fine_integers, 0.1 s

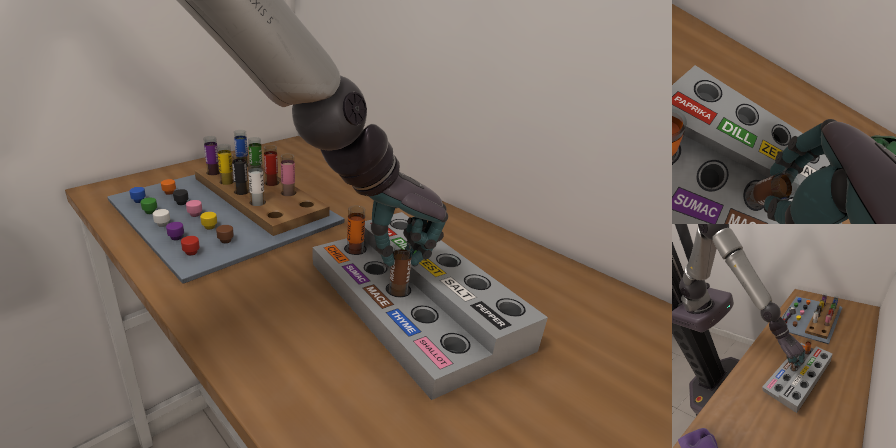R 606 -78 90, 0 0 -100, 95 -31 0, 18, tips 16 28 124, 24 61 125, 6 61 125, -10 43 56, -22 42 51. Base. Camera 184 -438 435, 57 67 -48, 77 -64 2
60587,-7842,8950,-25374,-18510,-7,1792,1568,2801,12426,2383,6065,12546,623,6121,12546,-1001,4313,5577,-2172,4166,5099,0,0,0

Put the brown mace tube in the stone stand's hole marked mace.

60597,-7836,9071,-25370,-18511,-1,1983,1568,2601,12426,2383,6265,12546,623,6321,12546,-1014,4343,5553,-2102,4085,5189,-1,-5,0
